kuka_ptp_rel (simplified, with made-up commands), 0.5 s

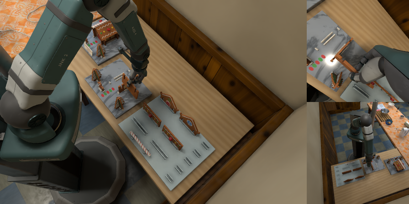R joints -42 42 118 20 5, 331 266 159, -48 -35 -80, 64 48 -60, 0, tips 19 35 124, 19 50 107, 6 44 68. Torso joints 827. Base. Camera 340 -249 998, 10 45 -89, 100 -5 8

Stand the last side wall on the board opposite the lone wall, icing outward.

PTP_REL {A1 -11.29, A2 2.71, A3 -6.73, A4 3.71, A5 -27.51}
